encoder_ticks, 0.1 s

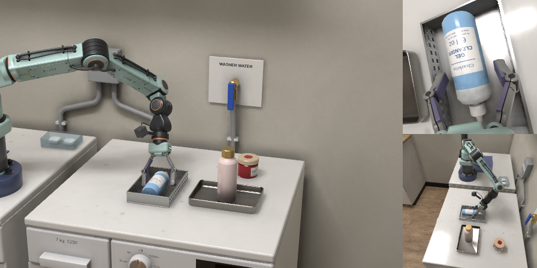R joints -105 -73 -144 70 77 19 -101, 101 -430 24, -54 -15 -83, -1 99 -17, 65. Camera -1394 -932 750, 91 24 -35, 26 -97 2
852,1212,413,2850,2921,2265,896,65

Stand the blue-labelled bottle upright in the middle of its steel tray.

852,1212,413,2849,2921,2265,896,35
